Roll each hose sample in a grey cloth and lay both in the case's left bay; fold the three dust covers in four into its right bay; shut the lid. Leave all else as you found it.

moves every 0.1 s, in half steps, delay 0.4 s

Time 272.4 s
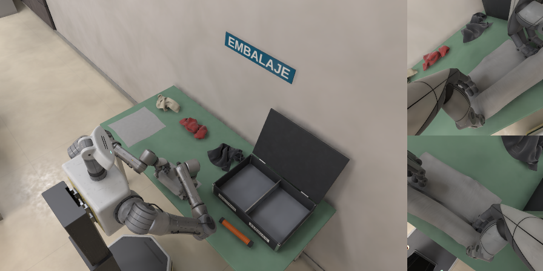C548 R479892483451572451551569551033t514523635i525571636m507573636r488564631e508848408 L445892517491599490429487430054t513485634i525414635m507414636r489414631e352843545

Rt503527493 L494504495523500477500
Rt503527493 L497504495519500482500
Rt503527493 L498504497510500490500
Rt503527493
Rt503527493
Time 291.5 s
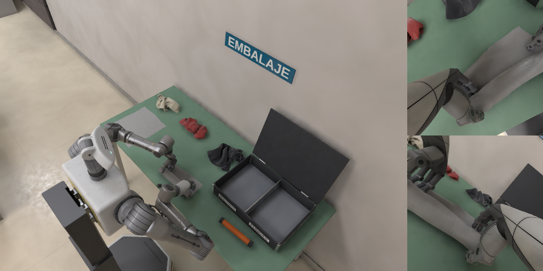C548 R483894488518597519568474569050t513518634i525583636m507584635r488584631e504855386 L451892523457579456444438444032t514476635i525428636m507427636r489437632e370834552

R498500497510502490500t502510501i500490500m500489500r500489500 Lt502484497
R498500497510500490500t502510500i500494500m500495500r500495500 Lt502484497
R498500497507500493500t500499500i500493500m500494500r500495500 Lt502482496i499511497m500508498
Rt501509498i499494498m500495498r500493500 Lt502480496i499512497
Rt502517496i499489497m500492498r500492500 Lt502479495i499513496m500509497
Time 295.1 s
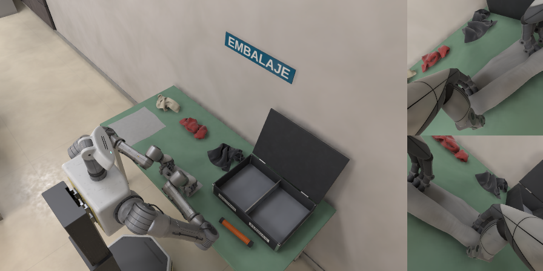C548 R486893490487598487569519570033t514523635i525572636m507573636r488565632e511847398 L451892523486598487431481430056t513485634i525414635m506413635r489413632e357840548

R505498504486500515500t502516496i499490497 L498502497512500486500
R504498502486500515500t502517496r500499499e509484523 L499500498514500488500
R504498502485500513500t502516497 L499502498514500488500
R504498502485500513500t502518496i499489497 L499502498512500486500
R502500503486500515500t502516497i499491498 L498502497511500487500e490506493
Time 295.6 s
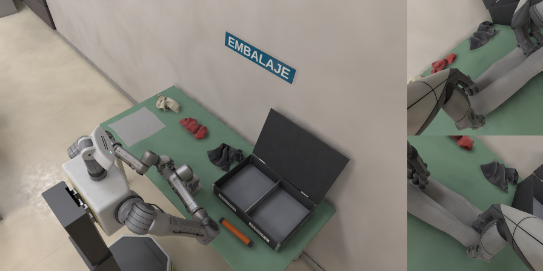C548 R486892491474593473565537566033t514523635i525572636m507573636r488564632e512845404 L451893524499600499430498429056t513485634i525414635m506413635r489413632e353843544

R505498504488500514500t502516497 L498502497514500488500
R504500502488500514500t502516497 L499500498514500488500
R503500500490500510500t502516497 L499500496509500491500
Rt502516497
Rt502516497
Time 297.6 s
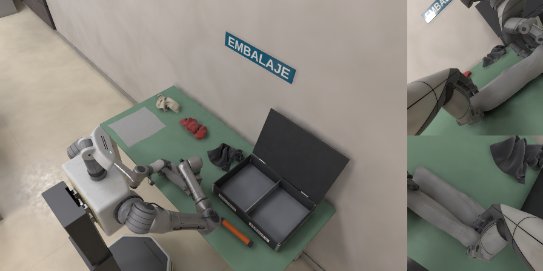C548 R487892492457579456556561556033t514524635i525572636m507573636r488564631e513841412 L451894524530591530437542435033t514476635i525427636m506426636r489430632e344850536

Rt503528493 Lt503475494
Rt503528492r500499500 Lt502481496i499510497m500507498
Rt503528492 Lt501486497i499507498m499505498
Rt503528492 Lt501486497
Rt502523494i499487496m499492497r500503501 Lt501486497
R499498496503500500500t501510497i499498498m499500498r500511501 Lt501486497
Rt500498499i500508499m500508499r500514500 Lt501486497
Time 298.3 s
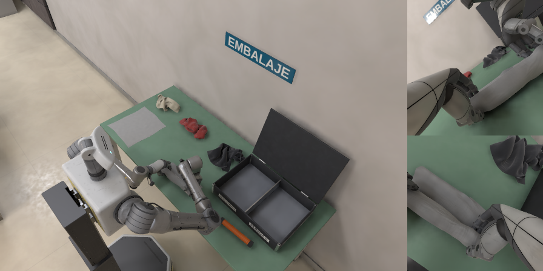C548 R487892492457579456556561556033t514524635i525572636m507573636r488563631e513841412 L451894524530591530436542435033t514477635i525428636m506427636r489435632e344850536

R498496497502500499500t499495499i500510499m500509499r500517500 Lt501486497
R498496497t499492500i500510500m500509500 L502496499496500505500t501486497
R498496497502500499500t500499500i500501500m499500500r500502500 L503496500490500510500t501486498
R498496497505500497500t500499500i500501500m500500501r500501500 L506496501485500513500t501486498
R498496497507500495500t499497500i500502500m500502500r500504500 L506494501486500515500t501486498
R499496496509500491500t499494500i500505500m500505500r500507500 L504494502486500515500t502484497i500508498m500506499
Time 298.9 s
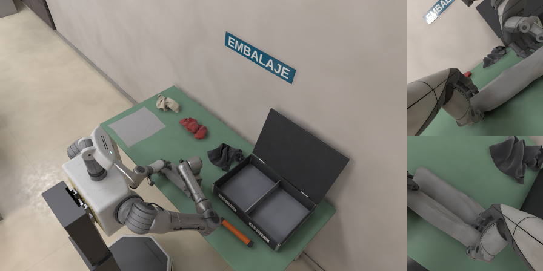C548 R487892492458580457556560557045t514521634i525582635m507582635r488581632e513841411 L452894524529591529436541435033t514476634i525428636m506427636r489435632e345850537

R499498496512500489500 L504494502486500515500t502484496i500509498
R499498498512500489500m500502500 L504496502486500515500t501486497i500508498
R499498498511500487500 L505494504486500515500t502485497m500506498e522482521
R499498498512500486500 L503496505486500515500t501486497
R498500497514500488500 L502496503486500515500t502485497
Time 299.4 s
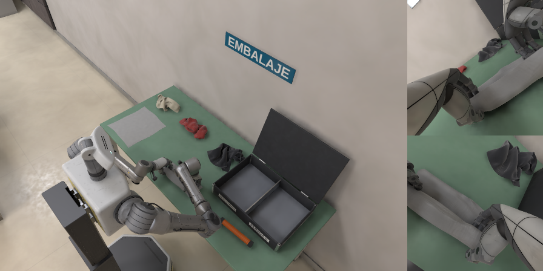C548 R487892491463585463560552561054t513516634i525586635m506586635r488587632e513842408 L452893525516598516432522431032t514476635i525428636m506427636r489435632e348847540

R498500497514500488500 L504494502486500515500t502484497i498509498
R499500496512500486500 L505494504486500515500t502481496i498510498m500507498
R499500498512500486500 L505496504486500515500t502479495i498512497
R499500498514500488500 L505496504486500515500t502477494i499513496m500508497
R498500497514500488500 L504496502485500513500t503475494i498515496m500509497e524480517
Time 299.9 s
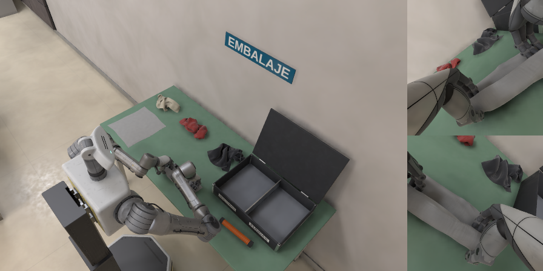C548 R487892492474593474565537566056t513515634i525586635m506587635r488587632e513844404 L453893526502600502430503429032t514476635i526428636m506427636r489435632e354843544

R498500497514500488500 L504496502486500512500t503474493
R499500498514500488500 L502496503488500514500t503474493
R498500497511500487500 L503496505486500515500t502477494i499513496r500501500
R498500497512500486500e499504488 L505496504486500515500t503475493i499515495
R499500498514500488500 L505498504486500515500t503474493
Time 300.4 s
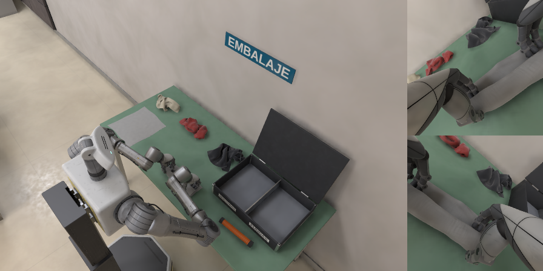C548 R488892492485598486569520570056t513515634i525586635m506587635r488587632e512847399 L454893526489599488431483430032t514476635i525428636m507427636r489435632e359839548

R499500498514500488500 L505498504486500515500t503474493
R498502497514500488500 L504496502485500513500t503474493
R498502497514500488500 L504496502485500513500t503474493
R499502496512500486500 L504498502486500515500t503474493
R500502497512500486500 L505500504486500515500t503474493
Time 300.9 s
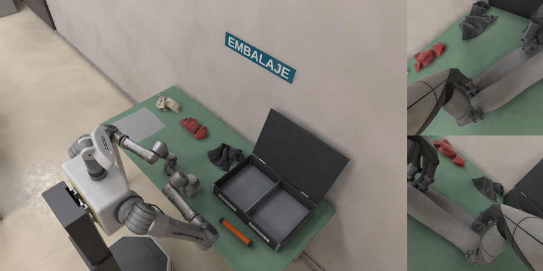C548 R488893493497600498570503571056t513515634i525586635m506587635r488587632e510849396 L455892527475593475434464434032t514476635i526428636m507427636r489436632e365836551

R499502498512500489500 L503500505486500515500t502477494i498513496
R499502498512500489500 L502498503486500512500t503475493i498515496
R499500498514500488500e496504491 L502500503486500512500t503474493
R498500497510500490500 L503498500490500510500t503474493
Rt500501500 L502496499t503475493
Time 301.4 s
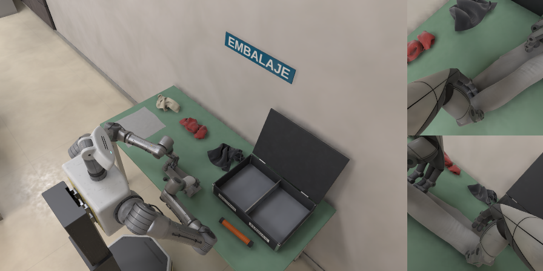C548 R488893493509599510569487571056t513515634i525586635m506587635r488587632e508851391 L455892528462584462441446440032t514476635i526428636m507427636r489436632e372833552

R499500498 L499498498t503475493
Lt503475493
Rt500501500i500499500m500499500r500499500 Lt503475493
R498498497503502498500t501504500i500496500m500496500r500495500 Lt503475493
R494498495507502493500t501505500i500495500m500495500 Lt503475493
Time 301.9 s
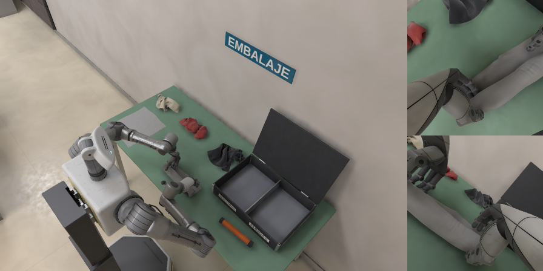C548 R489894493515597516568477570056t513515634i525586635m506587635r488587632e507852390 L456892528457579456445438444032t514475634i526428636m507426636r489436632e375832553

R493500493507502490500i500495500m500495500r500495500 Lt503475493
R493500493509504489500t501505500i500496500m500496500r500496500 Lt503475493
R495500493510502490500t501507500i500494500m500494500r500493500 Lt503475493
R497500495510500490500t501509500i500491500m500491500r500491500 Lt503475493
R498500497510500490500t502510500i500489500m500489500r500489500 Lt503475493
R498500497510500490500t502510500i500495500m500495500r500494500 Lt502475493
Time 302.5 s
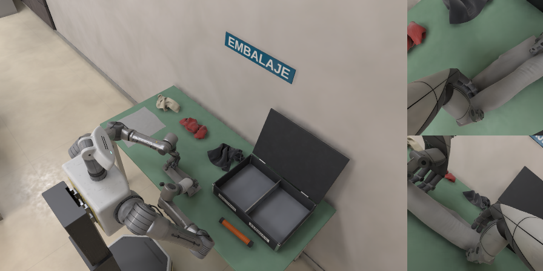C548 R488894492522595521568469567045t514520634i525581635m506581635r488582632e504855388 L456892528457579456445439444032t514475634i526428636m507426636r489436632e375832553

Rt500499500i500493500m500493499r500495500 Lt502475493
R499502498502500496500t501507499i499493499m500495498r500495500 Lt503475493
Rt501516496i498488497m500491497r500494500 Lt503475493
R499500498500500500500t503526493i498485495m500491496 Lt503475493
Rt503526493m500490496 Lt503475493
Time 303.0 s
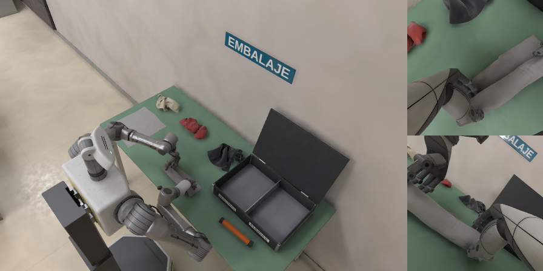C548 R488894492530591529565458563035t514524635i526575636m506575637r488570632e502856386 L456892528457579456445439444032t514475634i526428636m507426636r489436632e375832553

Rt502525493 Lt503475493
Rt502525494 Lt503475493
Rt502525494 Lt503475493
Rt502525494 Lt503475493
Rt502525494 Lt502479495i498512496m500507497r500497500
Rt502525494 L498496497502502499500t500491498i499502498m500500498r500490500
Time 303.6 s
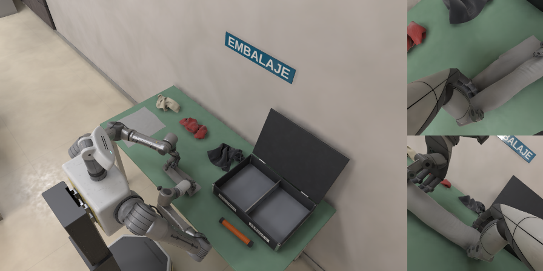C548 R488894492530591529565458563033t514524634i525572636m507574636r488564632e502856386 L456892528457579456445439444032t514475634i526428636m507426636r489436632e375832553

Rt502525494 Lt499503500i499492499m500493499r500483500
Rt502525494 L497496495502502499500t499506500i499490500m500491500
R500498500496500505500t502525494i498485496e509492509 Lt499508500i499490500m499492500r500490500
R502498503490500510500t503525493 L498496497502502499500t500501500i499500500m500501500r500501500
R505498504488498514500t503525493 L498496497502502496500t500501500i500501500m500501500r500499500
R504496502486498515500t503526493 L498496497505500494500t500503500i500498500m500498500r500496500
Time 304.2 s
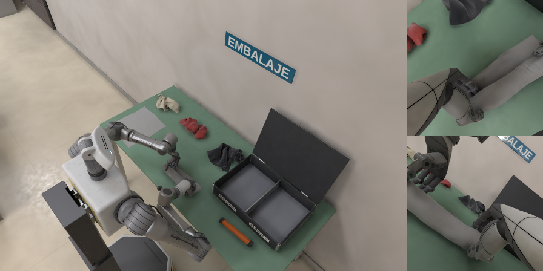C548 R488894492530591529565458563033t514524635i525572636m507574636r488564632e502856386 L456892528457580457444440444036t514475634i525423635m507422635r489423632e374832553

R504494502486500515500t503526493 L498496497509500491500t499506500i501494500m500494500r500493500
R505496504486502515500t503525494 L499498498512500489500
R503496505486500515500t503525494 L499498498514500488500
R505496504486500515500t503525494e517484520 L498498497512500486500
R504496502486500515500t503525493 L499500498512500486500
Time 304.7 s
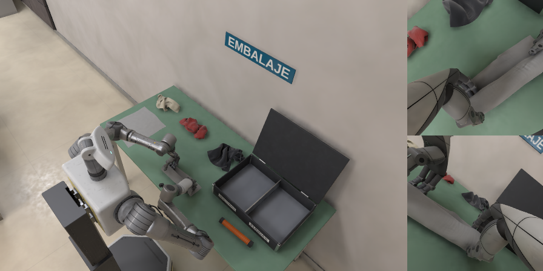C548 R488894493520596520568472567033t514524634i525572636m507574636r488564632e505854389 L455891527460583460441444442048t513481634i524417636m507417636r489417632e372832553

R504496502486500515500t503525493 L499500498512500486500
R503496505486500515500t503525493 L498500497511500487500
R505496504485500513500t502525494 L498500497512500489500e487502499
R504496502485500513500t502525494 L499498498514500488500
R505496504486500515500t502525494 L499498498512500486500
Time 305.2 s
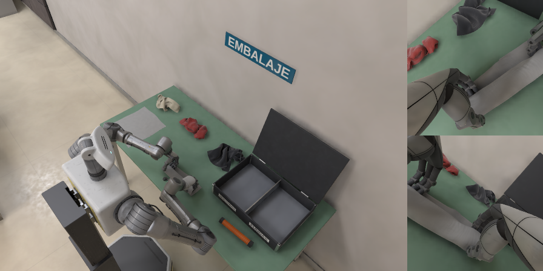C548 R489893493506600506571491570033t514524634i525572636m507574636r488564632e508851394 L456892528470591471435459436055t513485634i525413636m507413636r489413632e367834552

R503498505486500515500t502525494 L499500498512500486500
R503496505488500514500t503525493 L498500497512500486500
R505496504488500514500t503525493 L498500497514500488500
R504498502486500515500t503525493 L499502498514500488500
R505496504486500515500t502525494 L500500497512500486500
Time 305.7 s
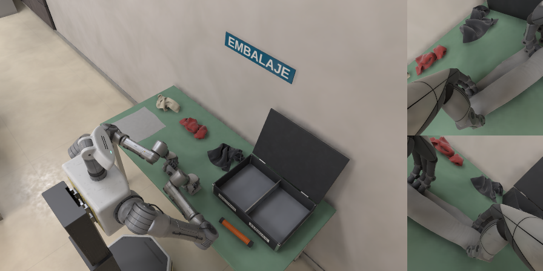C548 R490893494492599492571511570033t514524634i525572636m507574636r488564632e510848399 L456892528482597482431474432055t513485634i525413636m507413636r489413632e363836550

R505496504486500515500t502525494e512482524 L498500497511500487500
R504498502486500515500t502525494 L498502497511500487500
R504498502486500515500t502525493 L499502498512500486500
R504498502486500515500t502525493 L499500498512500486500
R505498504488500514500t502525493 L498500497514500488500
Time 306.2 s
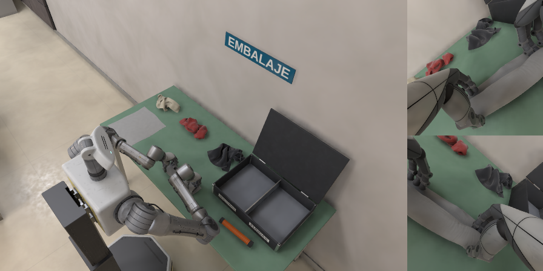C548 R491892495479595479568530567033t514524634i525572636m507574636r488564632e512844404 L457893529494600494429491430055t513485634i525413636m507413636r489413632e358840548

R505498504488500514500t502525493 L498502497514500488500
R504498502486500515500t502525493 L499502498512500486500e489508491
R504498502486500515500t502525493 L499502498512500486500
R503500505488500514500t502525493 L499502498512500486500
R503500500491500509500t502525493 L500500497509500491500
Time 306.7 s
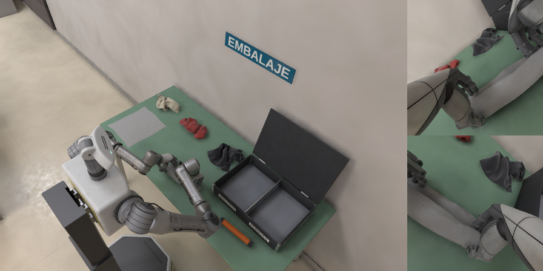C548 R491892496466588467563548561033t514524634i525572636m507574636r488564632e513842410 L457893529506600506429508430055t513485634i525413636m507413636r489413632e354844544

R502498499496500505500t502525493 L498500497
Rt502525494
Rt502525494
Rt502525493 Lt500497500i500501500m500501500r500501500
Rt502525493 L499498498502500496500t501494500i500504500m500505500r500505500
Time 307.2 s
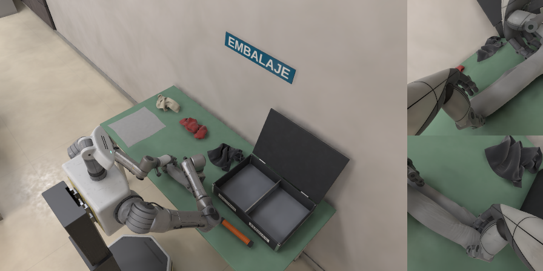C548 R492892496456579457557561555033t514524634i525573636m507574636r488564632e513840415 L457894529516598516430522432055t513485634i525413636m507413636r489413632e351846542

Rt502525493 L500498497507500493500t501494500i500505500
Rt502525493 L499498496510500490500t501495500i500505500m500505500r500506500
Rt502525493 L499498496509500489500i500502500m500501500r500505500
Rt502525493 L498500497509500489500t500501500m500501500r500502500
Rt502525493 L498500497510500490500t500498500i500503500m500504500r500503499
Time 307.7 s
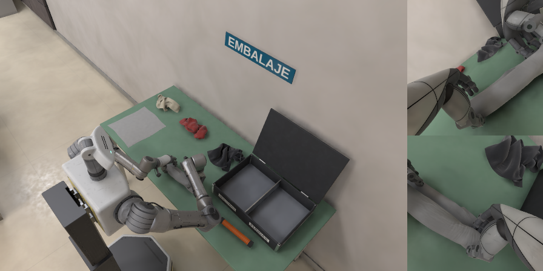C548 R492892496456579457556562555033t514524634i525573636m506574636r488564632e513840415 L457894529517597517431524432050t513482634i525416636m507416636r489416632e350847541

Rt502525493 L498500497510500490500t501494500i500507500m500507500r500506500
Rt502525493 L498500497509500489500t502490500i500510500m500510500r500509500e495504496
Rt502525493 L498500497507500493500t502488500i500511500m500511500r500505500
Rt502525493 Lt501495500i500506500m500506500r500505500
Rt502525493 Lt501496499m500503498r500504500
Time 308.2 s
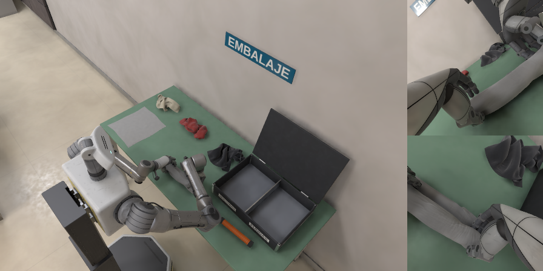C548 R492892496456579457556562555033t514525634i525573636m506574636r488564632e513840415 L457893529526593526434537435043t514480634i525420636m507421636r489422631e348849538

Rt502525493 Lt502485497i499509498m500507497r500508500
Rt502525493 Lt503477494i498513496m500509497
Rt502525493 Lt503472492i498516495m499511497
Rt502525493 Lt503472493
Rt502525493 Lt503473493
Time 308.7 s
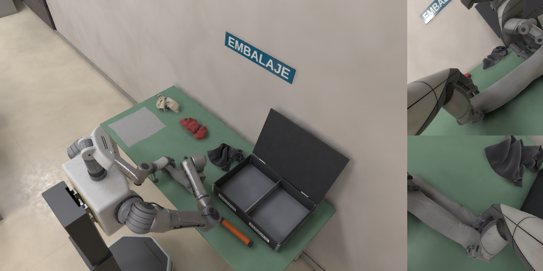C548 R492892496456579457556562555033t514525634i525573636m506574636r488564632e513840415 L457894529530591530435542436034t514477635i525428636m507426636r489431632e347849538

Rt502525493 Lt503473492
R499496498502498499500t502521495i499488496m500491497r500503500 Lt503473492
Rt500508498i499498498m500499498r500510500 Lt503473492
R498496497502500499500t499497500i500507499m500506499r500514500 Lt503473493
R499496496502500499500t499494500i500509499m500508499 Lt503473493
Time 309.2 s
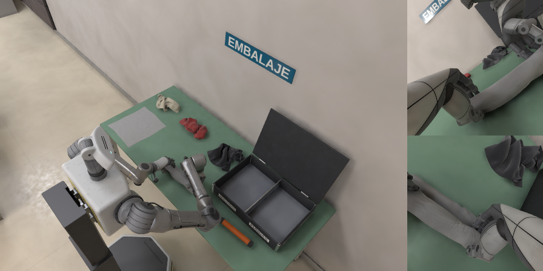C548 R492892496456579457556562555033t514525634i525573636m506574636r488564632e513840415 L457894529530591530435542437033t514476635i525428636m506426637r489436632e347849538

R499494496502500496500t499493500i500509500m500508500r500511500 L502496499495500503500t503473493
Rt500499500i500501500m500499500r500502500 L503494500490500510500t503473493
R498496497503500498500t500499500i499500500m500499500r500503499 L504494502488500514500t503473493
R498496497507500495500t500497500i500502500m500502500r500505499 L505496504486500515500t503473493
R499496496509500491500t499494500i500505500m500507500r500507500 L504494502486500515500t503473493
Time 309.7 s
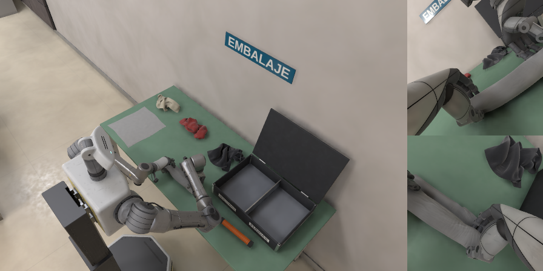C548 R492892496458580458557560556046t514520634i525582635m507582635r488579632e513840414 L457894529529591528435541436033t514476635i525428636m506426637r489436632e347849538

R500496497511500487500 L504494502486500515500t503473493
R499498498511500487500m500503500 L504494502486500515500t503473493
R498498497514500488500t500499500 L505494504486500515500t503473493e524480520
R499500498514500488500m500499500 L503496505486500515500t503473493
R499500498512500486500 L505496504486500515500t503473493
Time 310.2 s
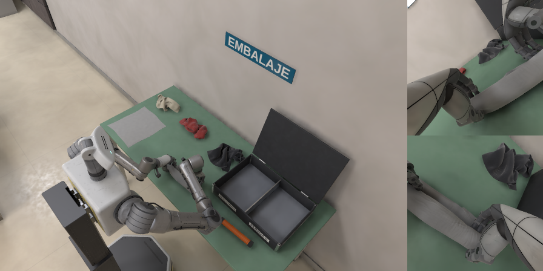C548 R492891496463586463561552560055t513516634i525586635m507587635r488587631e514841412 L458893530516597516430523432032t514476635i525428636m506426637r489436632e352846542

R498500497512500486500 L504496502486500515500t503473493
R498498497514500488500 L504496502486500515500t503473493
R498500497512500489500 L504496502486500515500t503473493
R499500498511500487500 L505496504486500515500t503473493
R499500498512500486500 L503498505486500515500t503473493e527478518
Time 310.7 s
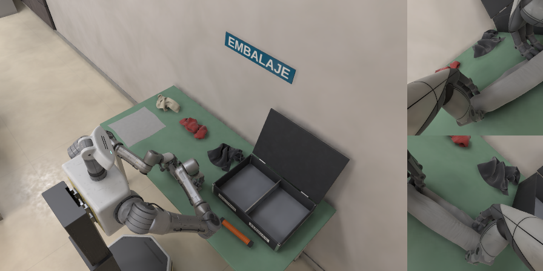C548 R493892497474593474567536565056t513515634i525586635m507587635r488587632e513843407 L459893531503600502428503430031t514475635i526429636m506427636r489436631e357842546

R499500498514500488500 L503496505486500515500t503473493
R500500497514500488500e501502487 L505496504486500515500t503473493
R499500496512500486500 L505496504486500515500t503473493
R498500497512500486500 L505496504486500515500t503473493
R496502498514500488500 L504498502486500515500t503473493
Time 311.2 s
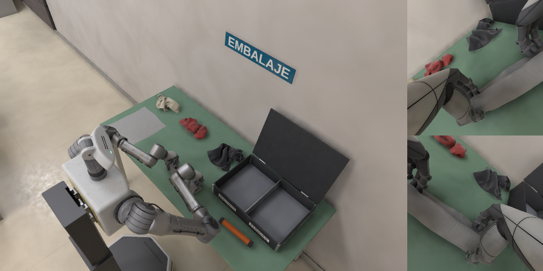C548 R493892497486598486570520569056t513515634i525586635m507587635r488587632e512845403 L460892532488599488429483431031t514475635i526428636m506427636r489436631e363837550

R499500498514500488500 L504496502488500514500t503473493
R499500498511500487500 L504498502486500515500t503473493
R499502498511500487500 L505498504486500515500t503473493
R499502498514500488500 L503498505486500515500t503473493
R498502497514500488500 L505498504486500515500t503473493
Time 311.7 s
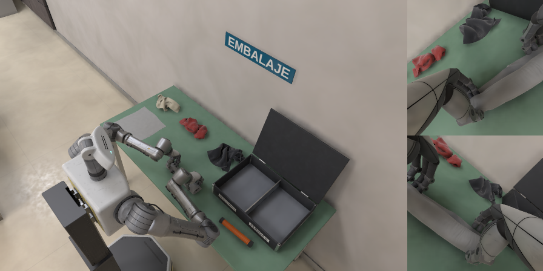C548 R493892497498600498571503570056t513515634i525586635m507587635r488587632e511847398 L460892532475594475433465435031t514475635i526428636m506427636r489436631e369833553

R498502497512500486500 L504498502486500512500t503473493
R499502498512500486500 L504498502486500512500t503473493
R499500498514500488500 L505498504486500515500t503473493
R498500497509500491500 L502500503491500511500t503474493
L500498500t503474493
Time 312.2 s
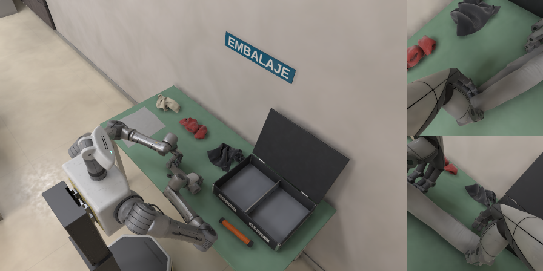C548 R494893498510599509571486569056t513515634i525586635m507587635r488587632e508850395 L461892533462585463439447441031t514475635i526428636m506427636r489436631e376830553

Lt502477494i498514496m500509497
Lt502477494
Lt502477494
Lt502477494
Lt502477494
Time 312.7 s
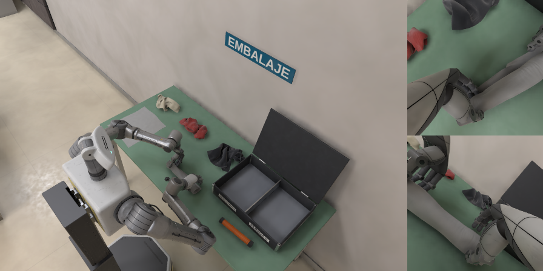C548 R494893498516597515569478568056t513515634i525586635m507587635r488587632e507852393 L462892533456579457444439445031t514475635i525428636m506427636r489436631e380829553

R500498500 Lt502477494
Lt502477494
Lt502477494
Lt502477494
Lt502477494
Lt502477494
R498498497503500498500t501503500i500497500m500497500r500497500e504496499 Lt502477494
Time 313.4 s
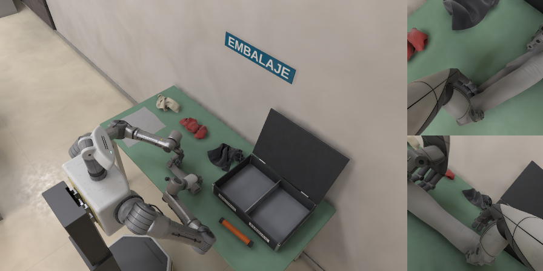C548 R494893498516597515569478568056t513515634i525586635m507587635r488587632e507852393 L462892533456579457444439445031t514475635i525428636m506427636r489436631e380829553

R497500495508500494500t501505500i500495500m500495500r500495500 Lt502477494
R495500493510500490500t501505500i500495500m500495500r500495500 Lt502477494
R496500491510502490500t501504500i500496500m500496500r500495500 Lt502477494
R494500492510502490500t501506500i500494500m500494500r500494500 Lt502477494
R497502495510500490500t501508500i500492500m500492500r500492500 Lt502477494
R498500497509500491500t502511500i500490500m500490500r500490500 Lt502477494
R498500497509500491500t502511500m500495500r500494500 Lt502477494
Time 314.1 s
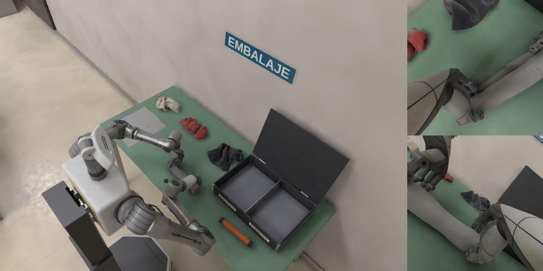C548 R494893497522595522568469566046t513519634i525581635m506581635r488582632e506853391 L462892533456579457444439445031t514475635i525428636m506427636r489436631e380829553

R498500497509500491500t501503500i500494500m500494500r500494500 Lt503476494
Rt501505499i499495499m500496499r500495500 Lt503475494
R499500498t501514497i499490498m500493498r500494500 Lt503475494
Rt502523494i498486496m500491496 Lt503475494
Rt503527492i498484495m500490496 Lt503475494
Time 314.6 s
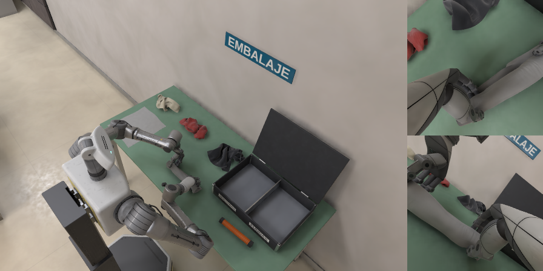C548 R493893497530591530565458563034t514525635i525575636m507575637r488571632e504855388 L462892533456579457444439445031t514475635i525428636m506427636r489436631e380829553

R499500498t503526492 Lt503475494
Rt503526493 Lt503475494
Rt503526493 Lt503475494i498515496m500510497
Rt503526493 Lt503475493
Rt503526493 Lt502477494i498513496m500508497r500499500
Rt503526493 L498498497t501487497i499505498m500502498r500492500
Rt503526493 L498496497502502499500t500500499i499494499m500493499r500485500
Rt503526493 L498496497t499506499i500490499m500490499r500488500
